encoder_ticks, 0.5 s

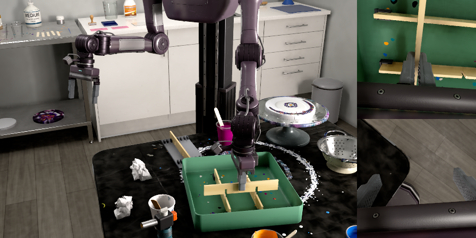R joints -4 -5 16 109 -14 -89 -2, 471 -285 235, 26 0 -97, 0 -100 0, 110. L joints 20 9 20 53 -6 -75 -69, 511 402 76, 0 0 -100, -79 -61 0, 5. Torso joints 930. Base. Camera 1566 825 819, -78 -48 -41, -52 86 -2
2006,1987,2225,3286,1886,1034,2023,110,2273,2151,2275,2656,1984,1195,1266,5,930,0,0,2048

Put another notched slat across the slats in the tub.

2006,1987,2226,3287,1886,1033,2023,110,2273,2151,2274,2646,1983,1208,1266,0,930,0,0,2048
